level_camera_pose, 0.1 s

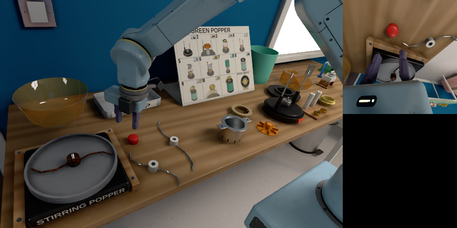R -62 350 444, 0 100 0, 91 0 -42, 42. Camera 440, 6 57 82, 99 -11 0
R484587361500600500591500458042

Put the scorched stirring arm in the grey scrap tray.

R475585350500600500580500440042
